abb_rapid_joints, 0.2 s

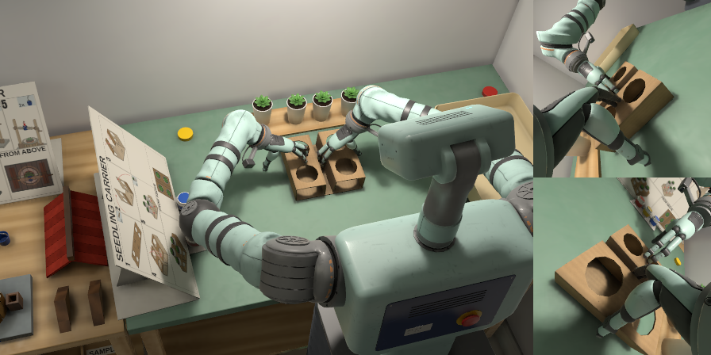R joints 62 27 -56 68 102 -80 -24, 523 -47 35, 0 -18 -98, 2 98 -18, 81, tips 12 -8 104, 17 92 102, 4 93 103. L joints 52 37 -43 71 119 -80 -43, 523 111 56, 0 -11 -99, 2 99 -11, 81, tips 13 14 102, 18 -92 103, 4 -93 104. Torso joints 269. Base. Camera -426 414 1363, 57 -15 -81, -24 -97 1
T_ROB_R: MoveAbsJ [62.0,27.1,-55.6,68.1,102.3,-79.9,-23.9], vmax, fine, tool0;
T_ROB_R: g_MoveTo 80.6;
T_ROB_R: Set_thumb [12.4,-7.6,104.1];
T_ROB_R: Set_index [17.0,92.4,102.0];
T_ROB_R: Set_middle [3.9,92.6,103.0];
T_ROB_L: MoveAbsJ [52.5,36.7,-43.3,71.4,118.6,-80.3,-43.0], vmax, fine, tool0;
T_ROB_L: g_MoveTo 80.6;
T_ROB_L: Set_thumb [13.1,13.6,101.5];
T_ROB_L: Set_index [18.1,-91.9,102.8];
T_ROB_L: Set_middle [3.5,-92.5,103.7];
Set_torso [269.4];
Set_base [0.0,0.0,0.0];

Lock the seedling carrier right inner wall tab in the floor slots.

T_ROB_R: MoveAbsJ [60.8,27.2,-54.1,67.9,103.2,-78.6,-26.2], vmax, fine, tool0;
T_ROB_R: g_MoveTo 73.6;
T_ROB_R: Set_thumb [12.4,-0.5,106.2];
T_ROB_R: Set_index [18.0,89.4,104.0];
T_ROB_R: Set_middle [4.0,91.1,103.4];
T_ROB_L: MoveAbsJ [52.9,36.4,-44.1,70.8,117.7,-80.5,-42.5], vmax, fine, tool0;
T_ROB_L: Set_thumb [13.0,13.8,101.4];
T_ROB_L: Set_middle [4.3,-86.4,105.7];
